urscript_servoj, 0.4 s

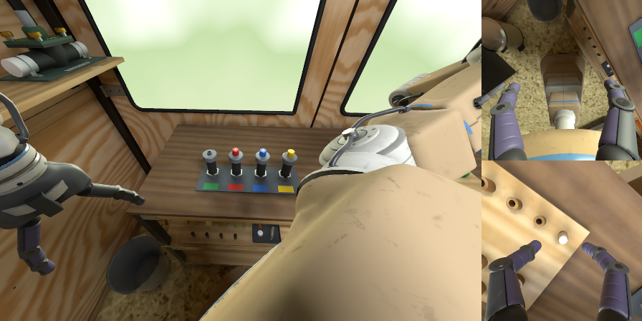R joints 48 128 -102 87 -50 26 -12, -79 -687 72, -13 5 -99, 38 92 0, 63, tips 0 -40 146, 0 39 146. L joints 135 -11 -107 81 -71 45 -86, 347 -1 253, 0 0 -100, 0 -100 0, 126, tips 0 75 146, 0 -74 147. Torso joints 430. Base. Head -52 45. Camera 75 -68 542, 43 -55 -71, -79 -62 0
servoj([0.8441, 2.2304, -1.7786, 1.5222, -0.8802, 0.4471, -0.2175]) # right
rq_move(129) # right
set_thumb([0.000, -0.040, 0.146]) # right
set_index([0.000, 0.039, 0.146]) # right
servoj([2.3476, -0.1995, -1.8661, 1.4088, -1.2354, 0.7811, -1.5073]) # left
rq_move(0) # left
set_thumb([0.000, 0.075, 0.146]) # left
set_index([0.000, -0.074, 0.147]) # left
set_torso([0.430])
set_base([0.000, 0.000, 0.0000])
set_head([-0.9073, 0.7862])

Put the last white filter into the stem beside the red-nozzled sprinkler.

servoj([0.8957, 2.1922, -1.8628, 1.5261, -0.8303, 0.3927, -0.2003]) # right
rq_move(193) # right
set_thumb([0.000, -0.024, 0.145]) # right
set_index([0.000, 0.022, 0.146]) # right
set_base([0.000, 0.000, 0.0001])
